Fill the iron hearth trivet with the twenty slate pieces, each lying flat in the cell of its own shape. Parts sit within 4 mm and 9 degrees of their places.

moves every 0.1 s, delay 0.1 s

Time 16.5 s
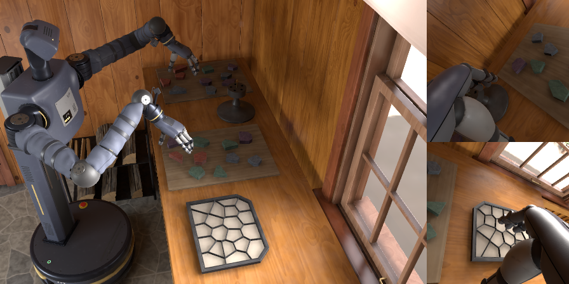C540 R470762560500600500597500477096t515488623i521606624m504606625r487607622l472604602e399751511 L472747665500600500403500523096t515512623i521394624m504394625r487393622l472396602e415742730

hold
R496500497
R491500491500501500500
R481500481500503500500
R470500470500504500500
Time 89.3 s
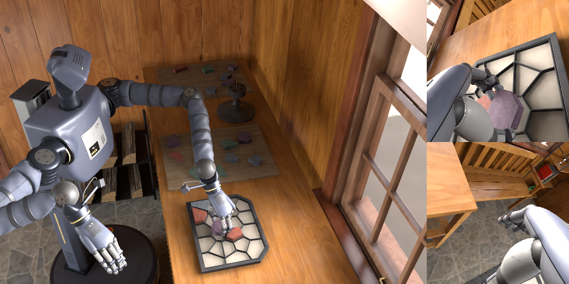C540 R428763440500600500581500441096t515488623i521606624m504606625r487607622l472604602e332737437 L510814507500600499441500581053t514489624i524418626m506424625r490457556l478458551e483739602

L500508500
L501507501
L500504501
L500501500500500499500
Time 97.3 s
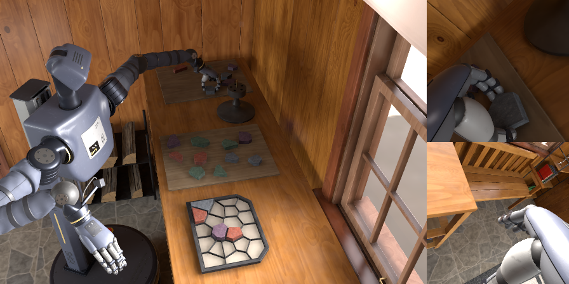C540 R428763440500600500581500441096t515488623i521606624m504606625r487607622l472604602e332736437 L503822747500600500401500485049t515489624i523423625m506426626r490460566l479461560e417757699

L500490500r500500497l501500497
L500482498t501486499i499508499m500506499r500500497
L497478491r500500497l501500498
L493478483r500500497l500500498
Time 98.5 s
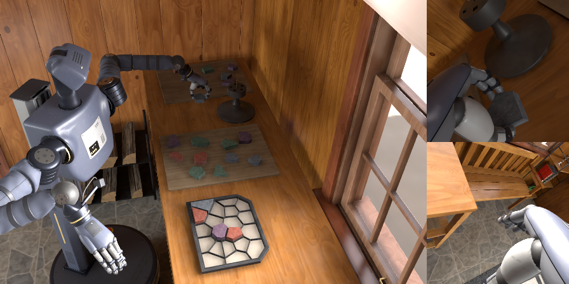C540 R428763440500600500581500441096t515488623i521606624m504606625r487607622l472604602e332737437 L489811704500600501401501483047t516487624i524423625m506426625r490459557l479459552e385756698

L515499437e522500504
L522499439499499501500r500499499l500499499e534499506
L525499440e546496505
L522499441e548493503
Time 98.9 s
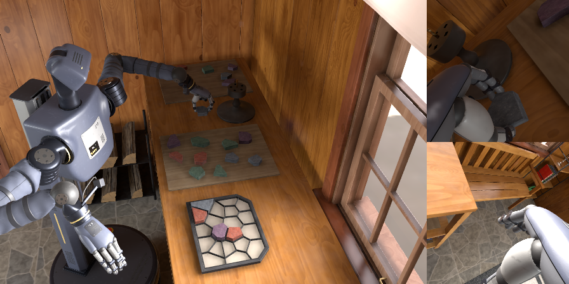C540 R428763440500600500581500441096t515488623i521606624m504606625r487607622l472604602e332737437 L496810676500600501402500482047t516487624i524423625m506426625r490458556l478458551e399755700

L513499439e546492500
L503499436499499500500
L498499436
L497500436500499500500
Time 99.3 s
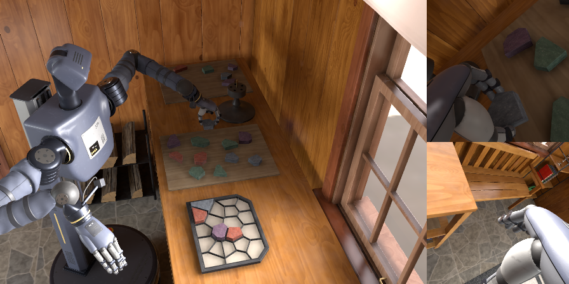C540 R428763440500600500581500441096t515488623i521606624m504606625r487607622l472604602e332736437 L500810649500600500402500481047t516487624i524423625m506426625r490457556l478458551e420750699

L498500436500499500500
L499500435
L498500435499499500500
L498499435
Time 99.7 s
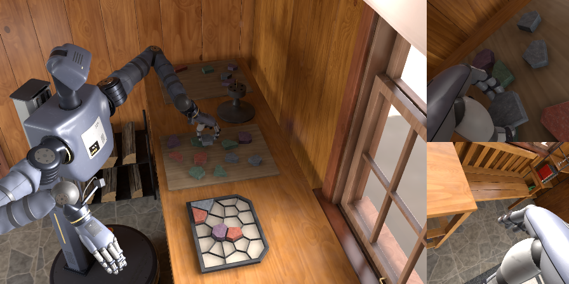C540 R428763440500600500581500441096t515488623i521606624m504606625r487607622l472604602e332736437 L499810621500600500402500480047t516487624i524423625m506426625r490457556l478458551e449741687

L498499434
L498500434500499500500
L498501435e548494435
L498500435e539497432
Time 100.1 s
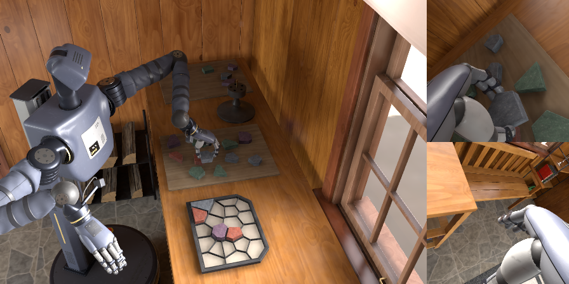C540 R428763440500600500581500441096t515488623i521606624m504606625r487607622l472604602e332736437 L498810596500600500402500479047t516487624i524423625m506426625r490457556l478458551e468738669

L498499435500499500500e531500431
L498501435e524502432
L498501436e516504432
L498501436499500500500e510504436
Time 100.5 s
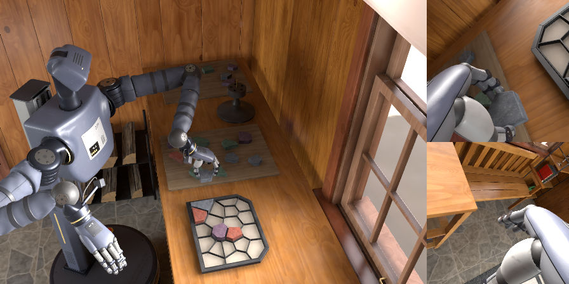C540 R428763440500600500581500441096t515488623i521606624m504606625r487607622l472604602e332737437 L497811564500600501403500478047t516487624i524423625m506426625r490457556l478458551e484738631

L497501436499499500500e504507436
L498501435e499509437
Re501502500 L498502435e494509436
L498502437e489507441
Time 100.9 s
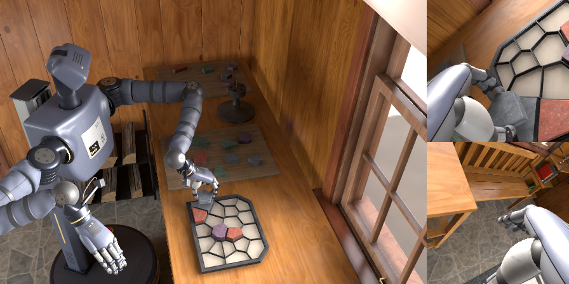C540 R428763440500600500580500441096t515488623i521606624m504606625r487607622l472604602e332736437 L496812536499600500403500476047t516487624i524423625m506426625r490457556l478458551e484741603

L498502446500499500500e486508449
L499501456
L499501471499500499500
L500501483e494509487
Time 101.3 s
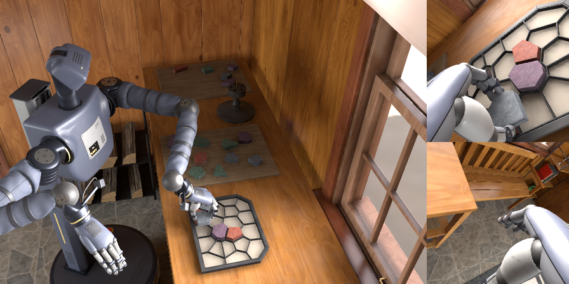C540 R428763440500600500581500441096t515488623i521606624m504606625r487607622l472604602e332736437 L495813514499600501403499475047t516487624i524423625m506426625r490457556l478458551e478745585

L501500493
hold
L500499501
hold
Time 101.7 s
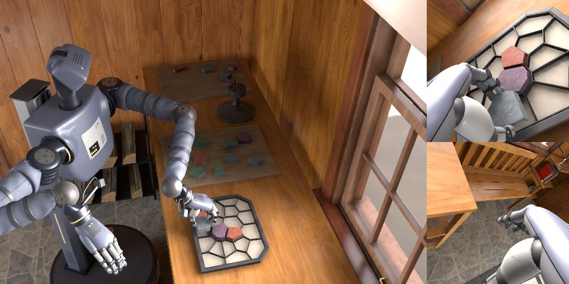C540 R429763440500600500581500441096t515488623i521606624m504606625r487607622l472604602e332737437 L495813511500600500403500476047t516487624i524423625m506426625r490457556l478458551e477747583

hold
hold
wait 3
L501503501
L502507501e500510501
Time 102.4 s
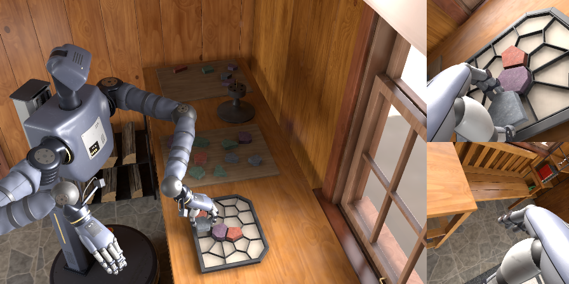C540 R428763440500600500581500441096t515488623i521606624m504606625r487607622l472604602e332737437 L495814511500600500403500476047t516487624i524423625m506426625r490457556l478458551e477747584

L501509501e500514502
L500507501e500512502
L500504500
hold
